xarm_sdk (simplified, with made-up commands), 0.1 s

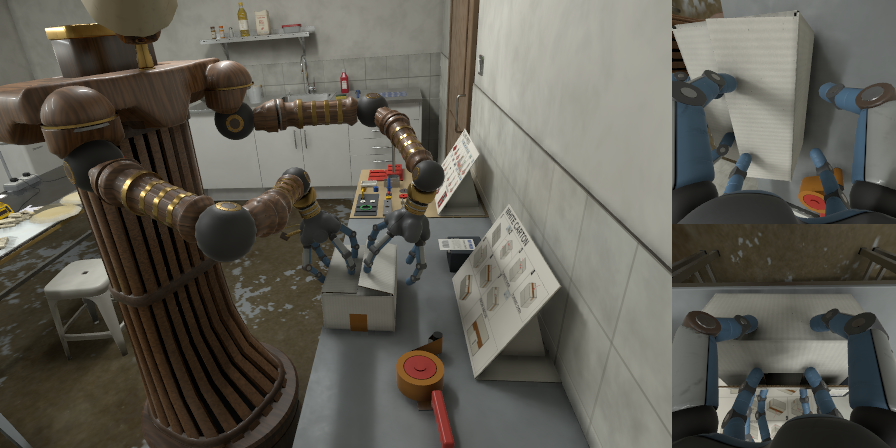R 494 138 887, 33 13 -94, 36 90 25, 104, tips 0 -62 179, 62 0 179, 1 62 179, -64 0 179. L 642 195 897, -32 -12 -94, 37 90 -25, 150, tips 0 77 179, 94 -2 177, 1 -93 177, -77 0 179. Base. Camera 1067 -781 1544, -47 77 -43, 87 49 -7
right.set_servo_cartesian([494.2, 137.7, 887.3, 165.0, 14.2, 154.3])
right.set_gripper_position(453)
right.move_thumb(0.0, -62.3, 178.8)
right.move_index(61.7, -0.1, 178.6)
right.move_middle(0.7, 61.5, 178.6)
right.move_ring(-63.6, -0.3, 178.8)
left.set_servo_cartesian([641.8, 194.8, 896.8, -165.3, -14.2, 154.2])
left.set_gripper_position(654)
left.move_thumb(0.0, 77.2, 178.7)
left.move_index(93.8, -1.6, 177.3)
left.move_middle(1.3, -92.7, 177.2)
left.move_ring(-77.1, 0.1, 178.6)
base.move(0.0, 0.0, 0.0)

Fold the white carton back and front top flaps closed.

right.set_servo_cartesian([492.8, 137.0, 884.2, 165.7, 13.9, 154.5])
right.set_gripper_position(449)
right.move_thumb(0.0, -62.4, 178.6)
right.move_index(62.2, -0.1, 178.6)
right.move_middle(2.6, 60.5, 178.6)
right.move_ring(-61.4, -1.0, 178.8)
left.set_servo_cartesian([640.2, 193.5, 884.9, -165.5, -13.8, 154.2])
left.set_gripper_position(642)
left.move_thumb(0.0, 77.6, 178.7)
left.move_index(91.8, -1.2, 177.9)
left.move_middle(1.2, -90.9, 177.8)
left.move_ring(-75.8, 0.1, 178.6)
base.move(0.1, 0.1, 0.0)
